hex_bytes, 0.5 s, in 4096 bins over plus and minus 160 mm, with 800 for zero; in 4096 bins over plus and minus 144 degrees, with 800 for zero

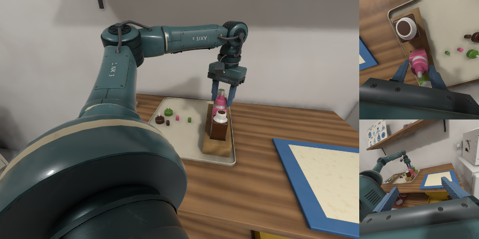R 404 138 -188, -12 7 99, 99 7 12, 110. L 150 258 512, -1 100 1, -72 -1 69, 51. Base. Head 61 34. Camera 404, 0 56 83, 100 0 0

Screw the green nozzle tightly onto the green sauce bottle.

80080080080080080000081486F5608008027A7891800800800800800
